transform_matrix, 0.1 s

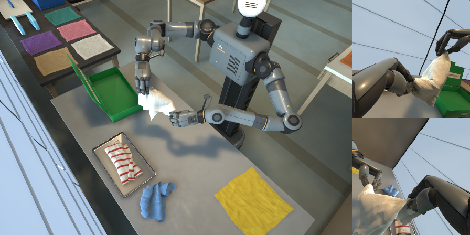R 651 -47 347, 22 26 -94, 60 72 34, 0, tips 14 39 124, 24 48 124, 6 50 125, -13 48 121. L 590 73 244, 15 -85 -50, -98 -5 -21, 0, tips 14 -40 124, 24 -48 124, 6 -49 125, -13 -48 120. Base. Camera 1023 589 1106, -40 -45 -80, -77 64 3
right matrix: -0.767 0.602 0.221 0.651 0.642 0.720 0.263 -0.047 -0.001 0.344 -0.939 0.347; gripper: 0.000; thumb: 0.014 0.039 0.124; index: 0.024 0.048 0.124; middle: 0.006 0.050 0.125; ring: -0.013 0.048 0.121
left matrix: -0.153 -0.977 0.148 0.590 -0.523 -0.047 -0.851 0.073 0.838 -0.208 -0.504 0.244; gripper: 0.000; thumb: 0.014 -0.040 0.124; index: 0.024 -0.048 0.124; middle: 0.006 -0.049 0.125; ring: -0.013 -0.048 0.120
base: 0.000 0.000 0.000

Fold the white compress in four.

right matrix: -0.708 0.664 0.240 0.648 0.706 0.665 0.244 -0.054 0.002 0.342 -0.940 0.339; thumb: 0.022 0.078 0.103; index: 0.022 0.027 0.114; middle: 0.006 0.036 0.118; ring: -0.013 0.049 0.121
left matrix: -0.177 -0.968 0.176 0.594 -0.622 -0.028 -0.783 0.083 0.763 -0.248 -0.597 0.260; thumb: 0.022 -0.079 0.103; index: 0.022 -0.025 0.112; middle: 0.006 -0.036 0.118; ring: -0.012 -0.049 0.120
